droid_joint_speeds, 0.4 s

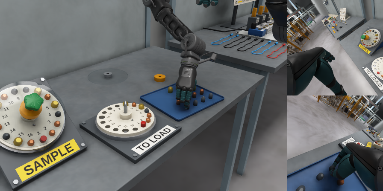R joints 5 39 -69 108 -15 -50 60, 301 -75 24, 1 0 -100, 92 40 0, 4, tips 15 32 124, 16 58 125, 6 44 72, -10 40 64. L joints 27 -7 -20 122 -11 -115 15, 499 94 436, 0 0 -100, -100 0 0, 96, tips 15 12 123, 21 -106 124, 4 -106 125, -13 -107 122. Torso joints 562. Base. Camera 1038 378 507, -65 -60 -47, -68 73 1

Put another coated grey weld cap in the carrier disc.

[0.04, 0.12, 0.04, 0.27, 0.16, -0.15, -0.11, 1.00, 0.000, 0.003, -0.001, 0.000, 0.000, 0.000, 0.000, 0.000, -0.006, 0.000, 0.000, -0.004, 0.00, 0.00, 0.00, 0.00, 0.00, 0.00, 0.00, 0.00, 0.000, 0.000, 0.000, 0.000, 0.000, 0.000, 0.000, 0.000, 0.000, 0.000, 0.000, 0.000, 0.000, 0.000, 0.000, 0.000]
